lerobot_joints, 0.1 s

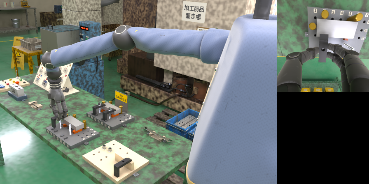R joints 90 14 -128 38 -65 30 -41, 1032 -286 89, -4 1 -100, -95 31 4, 20, tips 0 -22 176, 15 21 178, -15 21 178. Torso joints 845. Base. Camera 49 773 825, 38 -84 -38, -90 -42 4
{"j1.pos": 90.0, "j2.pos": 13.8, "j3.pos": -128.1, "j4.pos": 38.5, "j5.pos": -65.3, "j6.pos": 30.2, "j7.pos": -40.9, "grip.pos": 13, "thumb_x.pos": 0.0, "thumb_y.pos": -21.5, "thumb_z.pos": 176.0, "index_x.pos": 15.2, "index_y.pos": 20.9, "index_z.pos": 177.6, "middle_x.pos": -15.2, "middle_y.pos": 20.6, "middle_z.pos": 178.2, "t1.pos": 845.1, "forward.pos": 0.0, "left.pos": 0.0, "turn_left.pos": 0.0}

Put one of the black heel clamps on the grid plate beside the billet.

{"j1.pos": 89.0, "j2.pos": 13.5, "j3.pos": -128.2, "j4.pos": 37.5, "j5.pos": -64.8, "j6.pos": 30.2, "j7.pos": -41.0, "grip.pos": 3, "thumb_x.pos": 0.0, "thumb_y.pos": -3.1, "thumb_z.pos": 168.7, "index_x.pos": 15.2, "index_y.pos": 6.9, "index_z.pos": 172.7, "middle_x.pos": -15.2, "middle_y.pos": 4.6, "middle_z.pos": 172.2, "t1.pos": 845.2, "forward.pos": 0.0, "left.pos": 0.0, "turn_left.pos": 0.0}
